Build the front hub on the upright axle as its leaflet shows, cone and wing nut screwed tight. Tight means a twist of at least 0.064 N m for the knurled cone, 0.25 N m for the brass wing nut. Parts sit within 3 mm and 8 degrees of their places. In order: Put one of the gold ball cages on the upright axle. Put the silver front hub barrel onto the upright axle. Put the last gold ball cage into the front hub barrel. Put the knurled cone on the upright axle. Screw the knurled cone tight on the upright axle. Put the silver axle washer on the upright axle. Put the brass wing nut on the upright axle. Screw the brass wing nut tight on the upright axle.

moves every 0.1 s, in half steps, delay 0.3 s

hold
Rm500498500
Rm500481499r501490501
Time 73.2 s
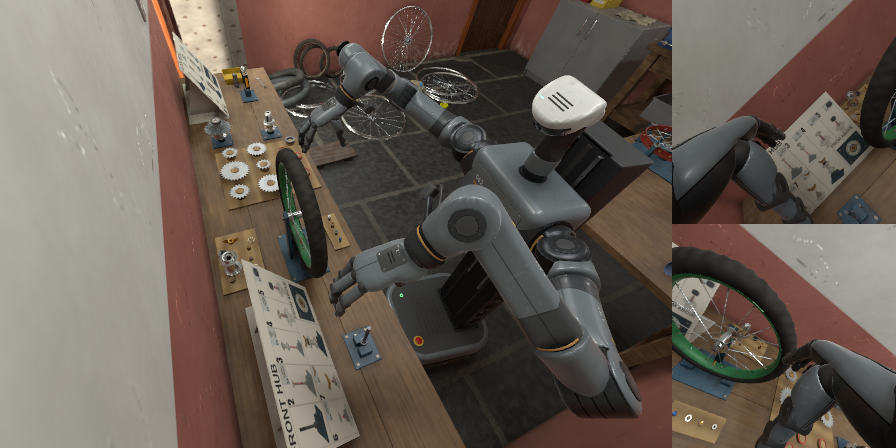C552 R498639434501600500402501479096t517487622i529606624m506607625r482607621e566634503 L520620312499600500598501521096t517513622i529394623m506393625r482393621e606625274

Rm500456486r504458495
Ri500499500m500446464r505437468
Rm500460458r503450449
Rm500483470r501479455
hold
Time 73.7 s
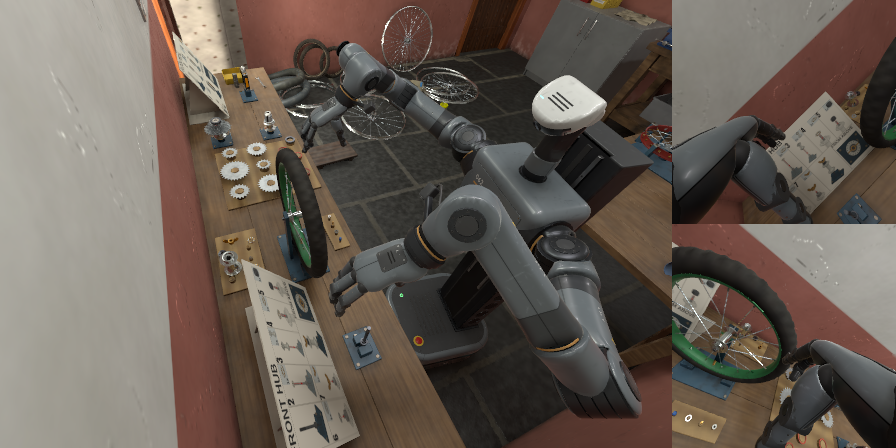C552 R498639434501600500402501479085t517487622i529606624m506572616r485576620e566634503 L520620312499600500598501521096t517513622i529394623m506393625r482393621e606625274

Rm500499494r500500493
Rm500500496
R500496500m500500497r500500499 L500496500
R500490500e500490500 L500490500e500490500
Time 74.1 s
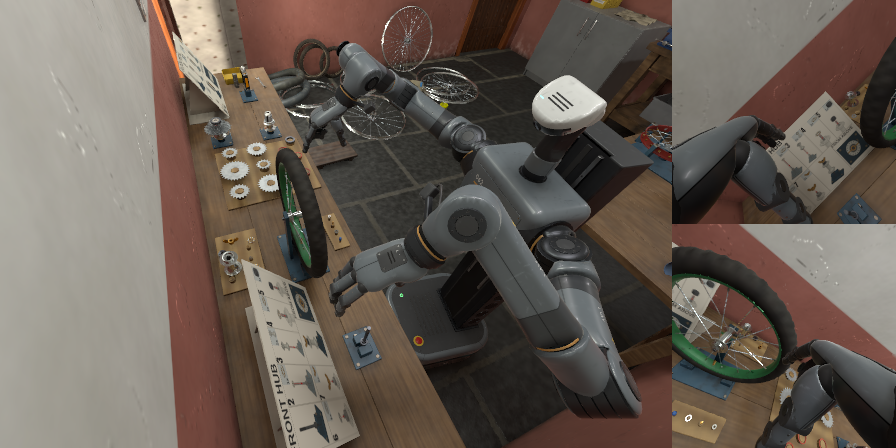C552 R498639434501600500402501479071t517487622i529605624m506544579r487540568e566634503 L520620312499600500598501521096t517513622i529394623m506393625r482393621e606625274

R500480500e500480500 L500480500e502480500
R502470500e500472500 L502470500e500472500
R502462500e498466500 L502462500e498466500
R500454500e498456500 L500454500e498458500
